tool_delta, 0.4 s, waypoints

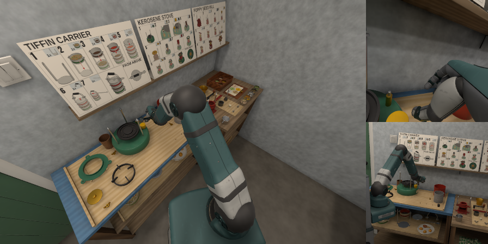R -247 639 610, -53 83 18, -9 -26 96, 27, tips 15 18 124, 15 76 125, 6 43 74. Base. Camera 773, 0 75 66, 100 0 0

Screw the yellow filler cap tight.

R509485503515478479502t500499500i500501500m500500500 B500500500
